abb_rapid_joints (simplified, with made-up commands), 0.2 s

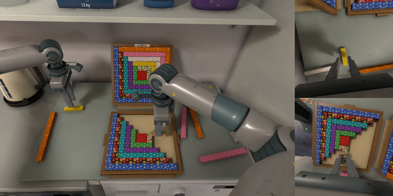R joints 78 47 -79 109 -97 95 -37, 577 -252 927, 0 0 -100, 99 13 -1, 20. L joints 83 29 -85 84 83 -91 -21, 685 162 916, 0 0 -100, -97 -25 0, 33. Torso joints 707. Base. Camera 174 -250 1492, 71 8 -70, 13 -99 2
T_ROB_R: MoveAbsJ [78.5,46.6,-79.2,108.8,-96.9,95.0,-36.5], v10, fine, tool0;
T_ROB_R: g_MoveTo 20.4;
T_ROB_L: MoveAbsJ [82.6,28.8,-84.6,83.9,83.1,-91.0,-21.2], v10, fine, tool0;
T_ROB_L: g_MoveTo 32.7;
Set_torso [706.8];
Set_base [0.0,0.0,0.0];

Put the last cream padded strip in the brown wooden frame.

T_ROB_R: MoveAbsJ [79.1,39.9,-80.5,104.2,-97.9,94.3,-35.2], v300, fine, tool0;
T_ROB_R: g_MoveTo 9.7;
T_ROB_L: MoveAbsJ [82.6,28.9,-84.6,84.0,83.1,-91.0,-21.1], v10, fine, tool0;
Set_base [0.1,0.0,0.0];
